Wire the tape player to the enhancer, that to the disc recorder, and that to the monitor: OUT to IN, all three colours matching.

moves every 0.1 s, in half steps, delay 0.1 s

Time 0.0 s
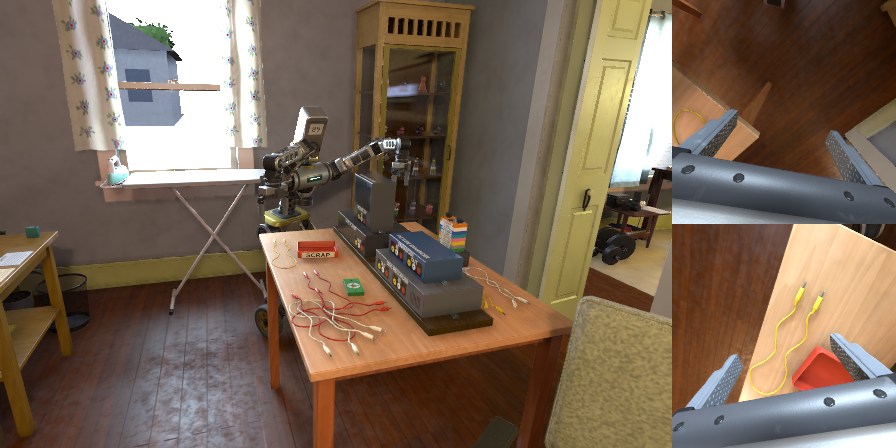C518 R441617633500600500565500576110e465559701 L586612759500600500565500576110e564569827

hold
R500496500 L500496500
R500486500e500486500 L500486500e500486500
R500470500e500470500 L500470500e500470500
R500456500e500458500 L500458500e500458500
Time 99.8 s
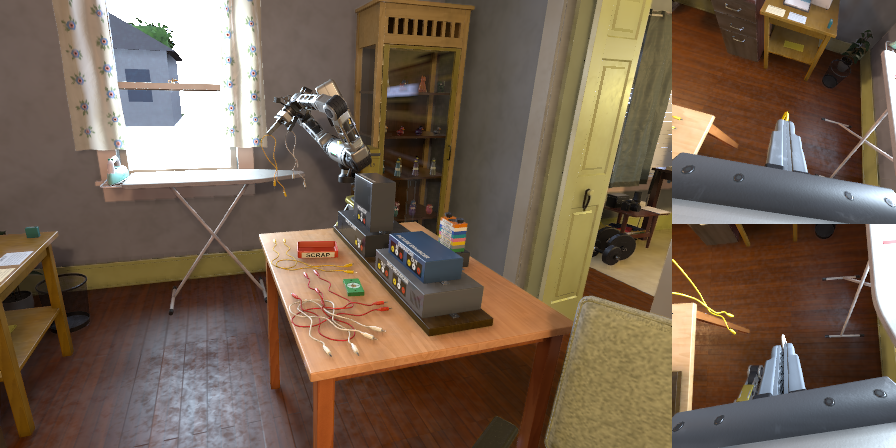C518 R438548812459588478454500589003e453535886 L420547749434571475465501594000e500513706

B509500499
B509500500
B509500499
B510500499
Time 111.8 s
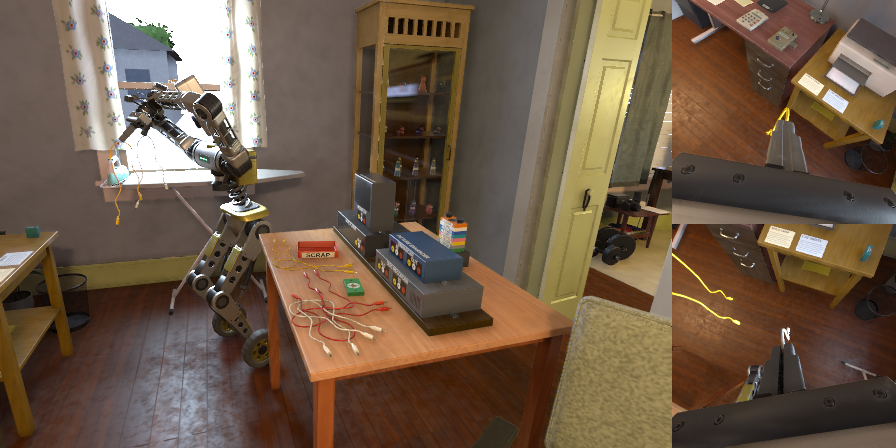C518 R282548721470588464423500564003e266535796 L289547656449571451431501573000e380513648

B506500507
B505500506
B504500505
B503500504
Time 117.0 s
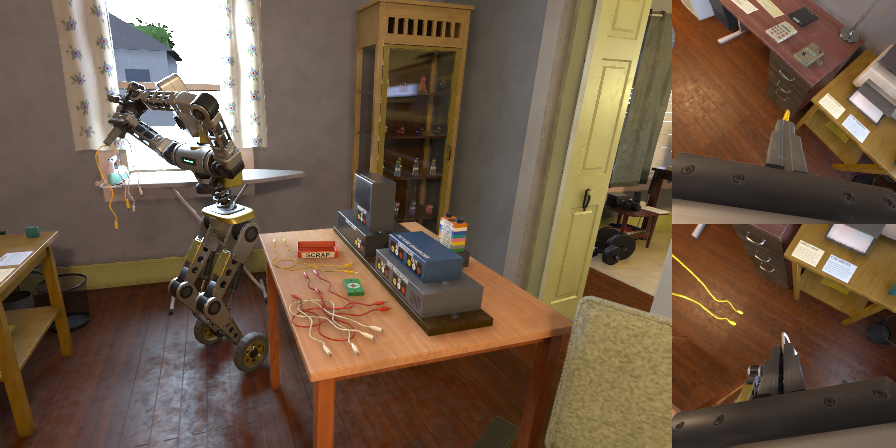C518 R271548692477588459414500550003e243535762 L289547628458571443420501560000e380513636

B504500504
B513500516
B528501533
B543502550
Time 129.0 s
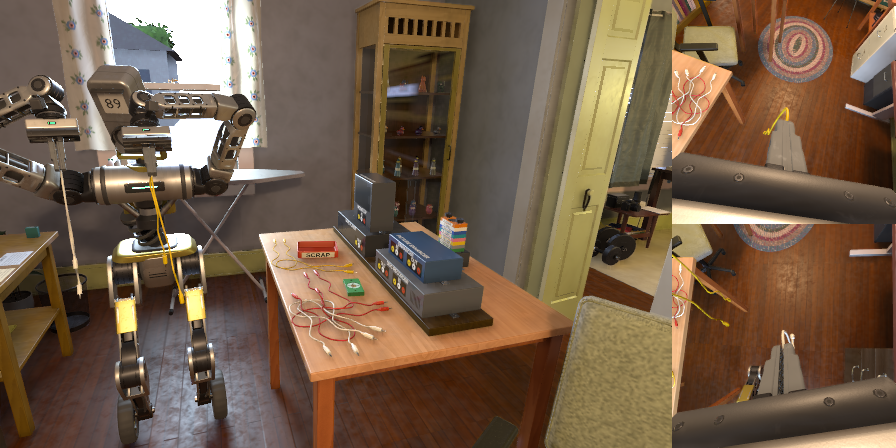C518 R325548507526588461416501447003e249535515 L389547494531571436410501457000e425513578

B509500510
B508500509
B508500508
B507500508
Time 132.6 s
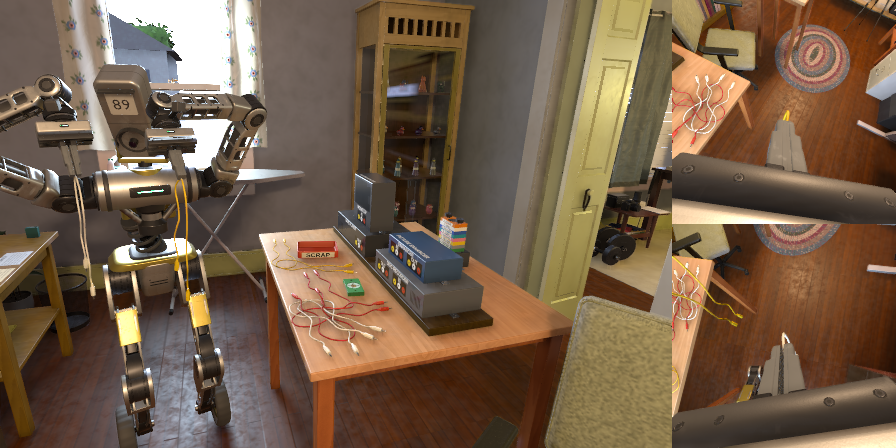C518 R343548492530588464423501436003e267535490 L409547487539571441416501446000e433513575

B506500506
B505500506
B505500506
B505500506
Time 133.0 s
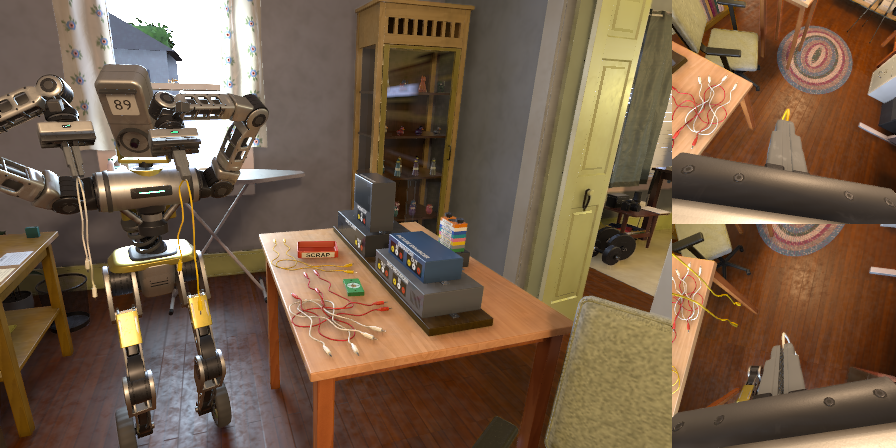C518 R346548490531588465424501435003e270535487 L412547486540571442417501444000e435513575

B505500506
B505500505
B504500505
B504500505
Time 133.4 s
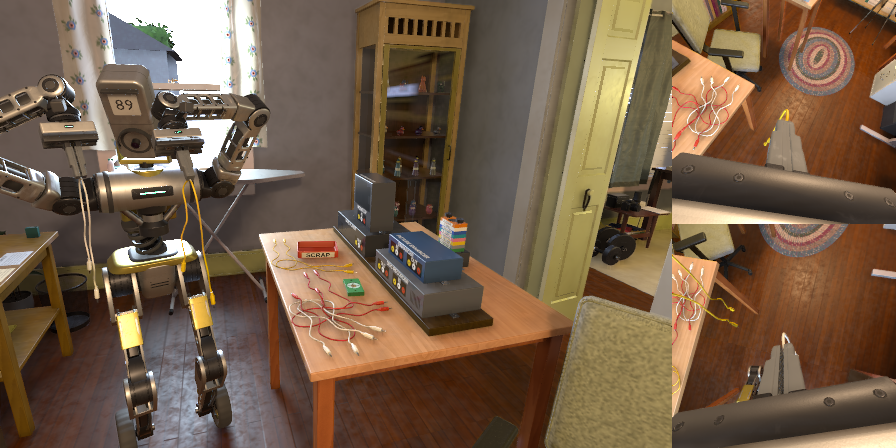C518 R348548488532588465425501433003e272535484 L414547486541571442418501443000e436513574

B504500505
B504500504
B503500504
B503500503
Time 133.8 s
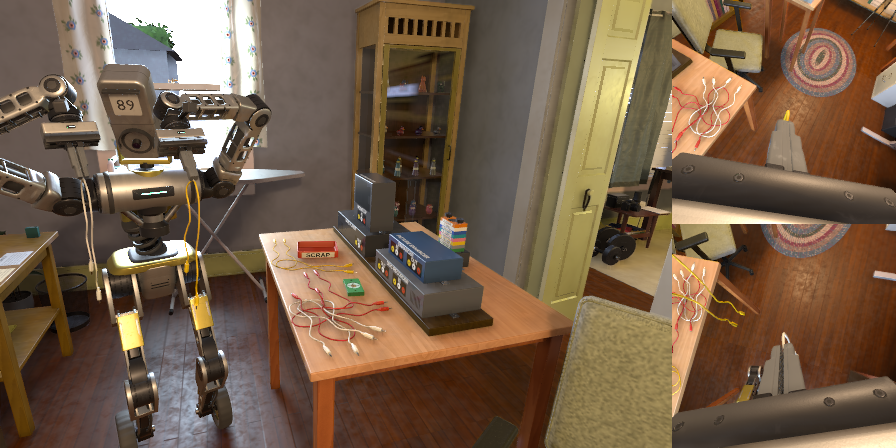C518 R351548487532588466426501432003e275535481 L416547485542571443419501442000e437513574

B503500503
B503500503
hold
B501500502
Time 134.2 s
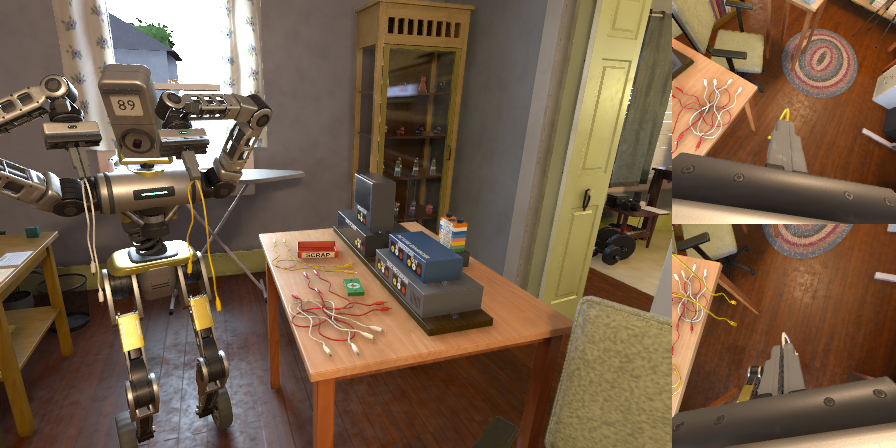C518 R352548486532588466427501432003e276535480 L418547485542571443419501441000e437513574

B501500502
hold
hold
B502500502
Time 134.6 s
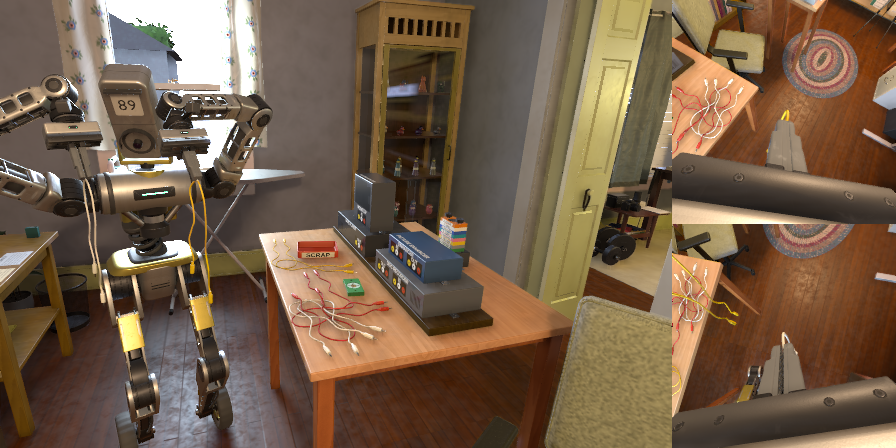C518 R353548486533588466427501431003e277535479 L418547485543571443420501440000e438513574

B510500511
B524501528
B539502545
L508504497 B550503558
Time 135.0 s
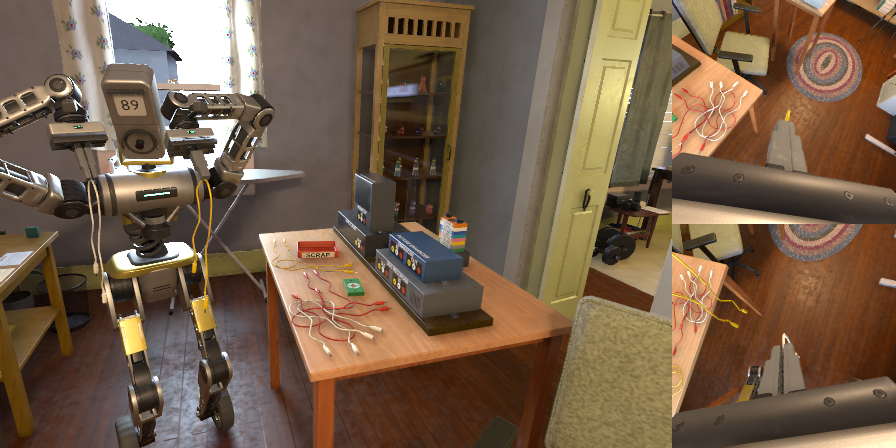C518 R364548479535588468432501426003e289535467 L430547483547570447424501435000e443513574

R506500497 B555503563
B554503562
R500500502 B548502555
B536501542
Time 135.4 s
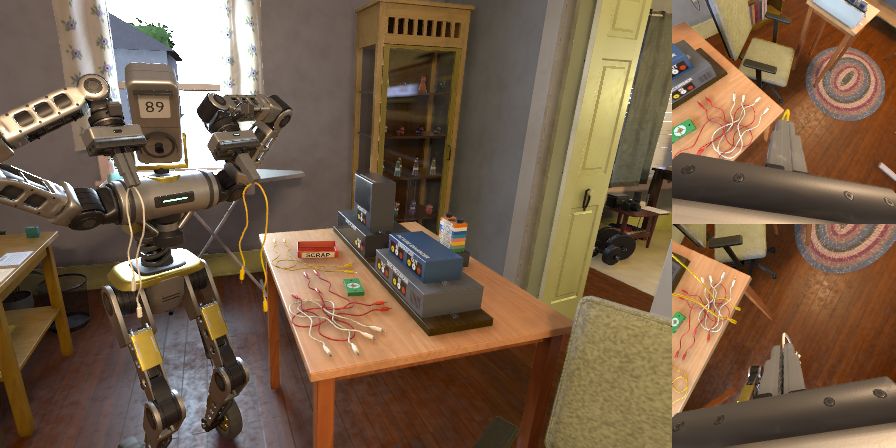C518 R393548467539588475445501416003e316535446 L457547482555571455436501423000e453513573

B520501525
L494496503 B506501510
R492498503 L492496503 B500500507
R496498500 B500500515
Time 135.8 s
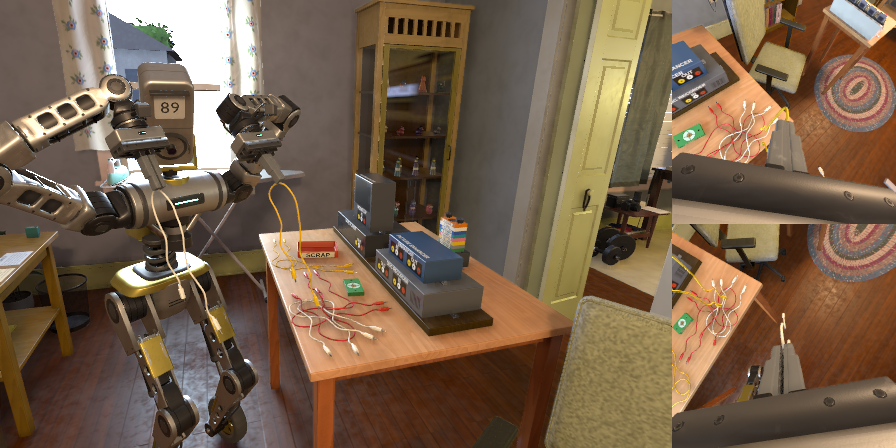C518 R404548464541588477451501413003e334535435 L467547483557571459441501419000e459513574

B503500527
B504500537
R502500502 L502500502 B506500546
B507500554
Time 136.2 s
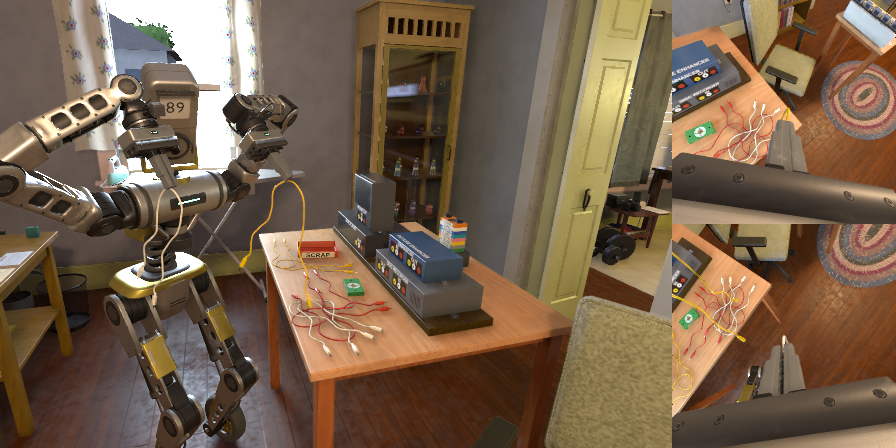C518 R412548466543588481459501409003e342535432 L473547491561571464448501414000e457513579

L502500502 B507500561
B507500567
R500500502 B508501572
R500500502500498500500 B509501576
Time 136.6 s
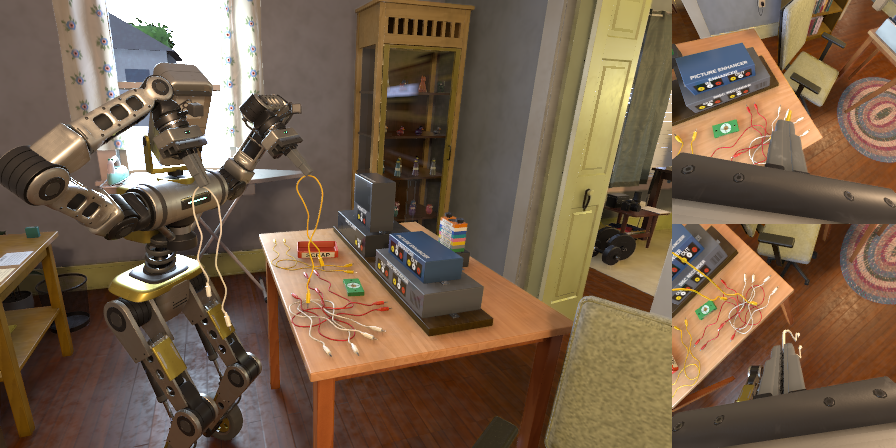C518 R429548474546588489476501403003e366535427 L484547509567570476465501406000e453513593

L502500500500498500500 B509501579
R500500500 B509500582
B510500583
B510501583
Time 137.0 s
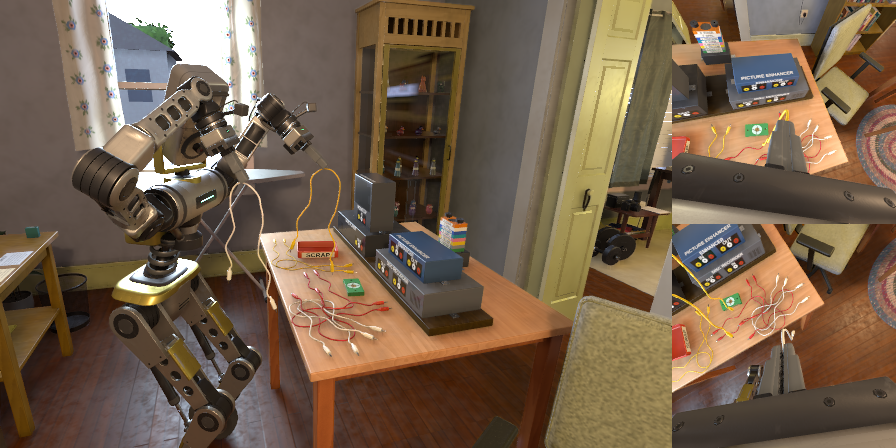C518 R451548490547588502504501400003e406535428 L495547539571570495492501400000e441513612

B509501581
B508501578
B508501574
B508501569
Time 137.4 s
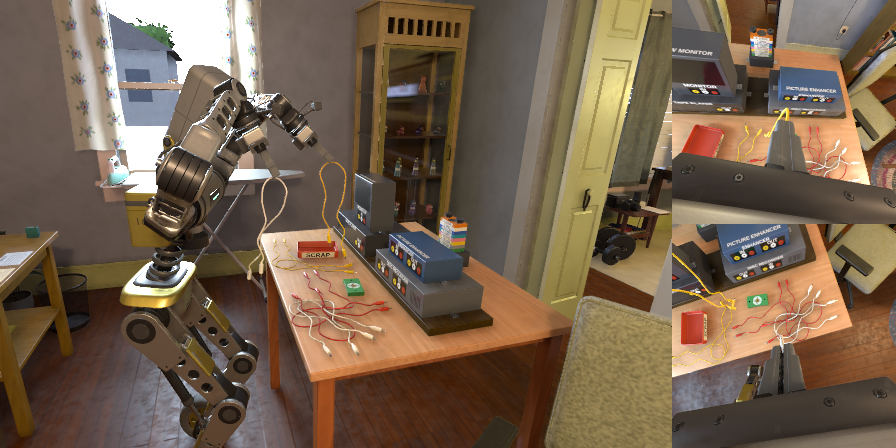C518 R464548506545588512524501403003e429535435 L497547563570570510513501401000e431513622

B507500563
B506500556
B506500549
B505500541
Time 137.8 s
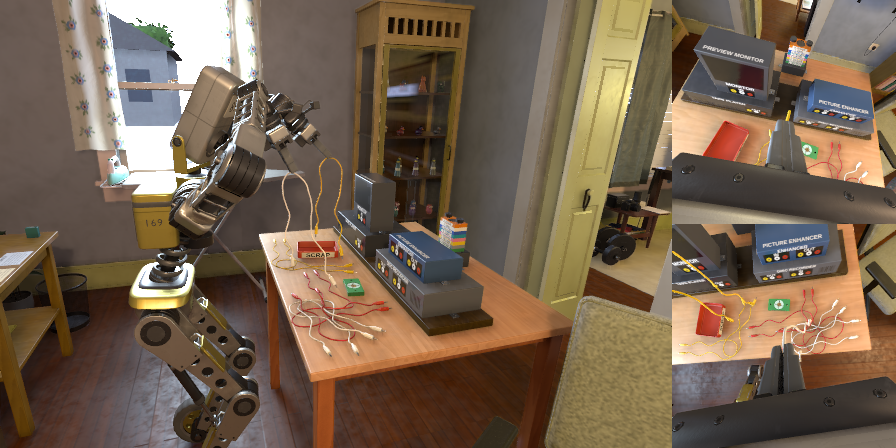C518 R473548521542588520542501409003e452535446 L495547583567570522531501405000e418513630

B504500531
L500500498 B502500522
B501500512
R500500496500502500500 L500500498500502500500
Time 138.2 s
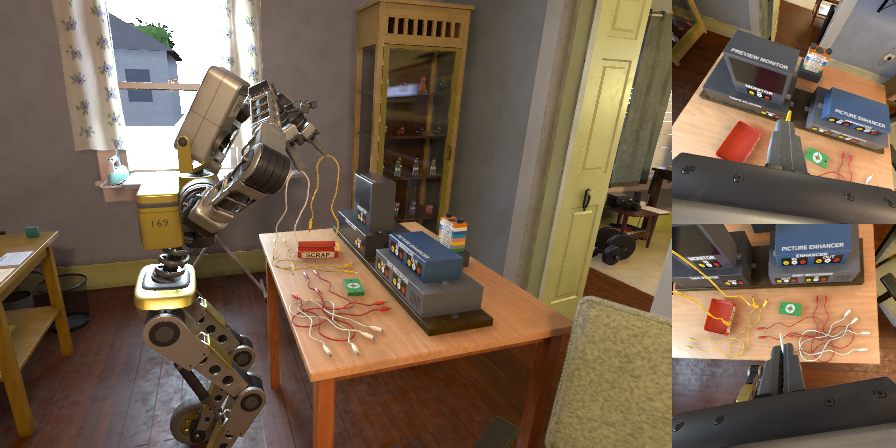C518 R476548530541588524550501413003e464535454 L493547593565570528539501408000e411513633

hold
L500500498500500500500
hold
hold
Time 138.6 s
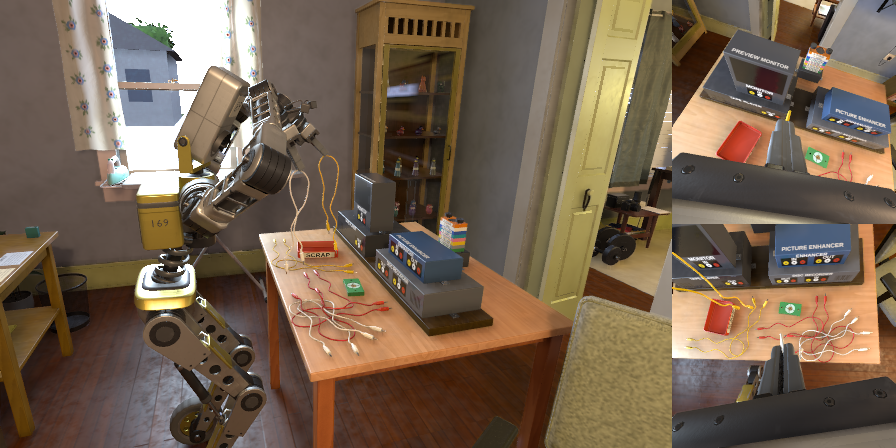C518 R476548529541588523549501413003e464535454 L493547593565571527538501408000e411513633

hold
hold
hold
hold
